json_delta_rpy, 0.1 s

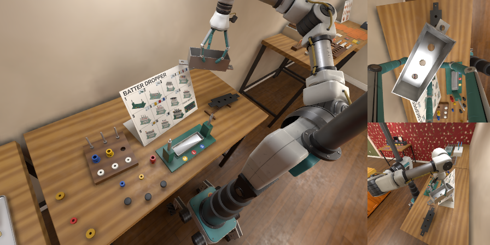R 549 -122 1203, 1 0 -100, -88 48 -1, 81, tips 0 -68 199, 32 20 199, -29 20 199. Base. Camera 0 430 1627, 48 -41 -78, -51 -85 13

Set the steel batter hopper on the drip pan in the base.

{"arm": {"position": {"x": -21.7, "y": 18.8, "z": -4.5}, "rotation": {"roll": 0.0, "pitch": -0.1, "yaw": 3.3}, "grip": 0.38}}
